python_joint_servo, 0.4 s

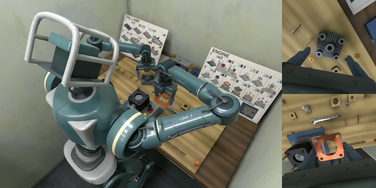R joints 109 42 -102 122 -75 83 77, 355 -133 205, -4 0 -100, 1 -100 -1, 81. L joints 86 27 -101 78 -90 77 90, 532 132 73, 0 0 -100, 61 -79 0, 110. Torso joints 355. Base. Camera -129 -464 947, 45 46 -77, 66 -75 -7
right.servo_j([1.900, 0.731, -1.785, 2.128, -1.315, 1.456, 1.342])
right.gripper.move(0.081)
left.servo_j([1.509, 0.466, -1.763, 1.363, -1.579, 1.340, 1.566])
left.gripper.move(0.110)
torso.move(0.355)
base.move(0.000, 0.000, 0.000)

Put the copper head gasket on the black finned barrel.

right.servo_j([1.972, 0.395, -1.694, 2.069, -1.212, 1.424, 1.619])
right.gripper.move(0.077)
left.servo_j([1.506, 0.465, -1.764, 1.362, -1.581, 1.337, 1.565])
torso.move(0.357)
